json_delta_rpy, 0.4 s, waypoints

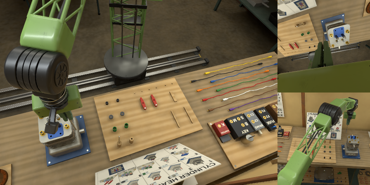R 1105 -208 324, 0 0 -100, 30 -95 0, 4. Base. Camera 1339 -40 864, -53 9 -85, 4 100 9

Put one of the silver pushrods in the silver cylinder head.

{"arm": {"position": {"x": 4.2, "y": -59.3, "z": 5.6}, "rotation": {"roll": -0.1, "pitch": -0.1, "yaw": 0.0}, "grip": 0.00}, "base": {"forward": 0.1, "left": -0.1, "turn_left": 0.0}}
